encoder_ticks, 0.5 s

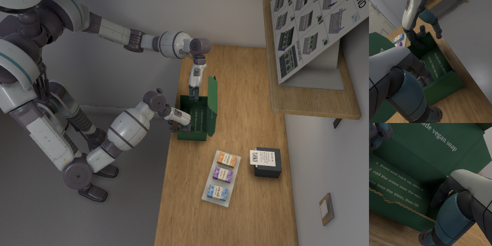R joints 51 23 -56 108 16 -87 50, 652 25 919, 1 -4 -100, 99 13 0, 37, tips 21 19 154, 22 97 154, 9 55 92. L joints 41 34 -16 95 72 -92 -53, 654 253 949, 1 1 -100, -21 98 1, 51, tips 21 -19 153, 30 -90 154, 6 -91 154. Torso joints 547. Base. Camera 915 -831 2220, -16 56 -81, 96 28 0
2630,2310,1411,3274,2233,1055,2620,37,21,19,154,22,97,154,9,55,92,2512,2438,1862,3127,2867,1002,1441,51,21,-19,153,30,-90,154,6,-91,154,547,0,0,2048

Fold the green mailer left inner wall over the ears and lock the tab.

2628,2307,1415,3253,2257,1054,2613,38,21,19,154,20,98,155,9,55,93,2515,2454,1874,3126,2886,990,1436,58,21,-20,153,30,-97,154,6,-98,154,546,0,0,2048
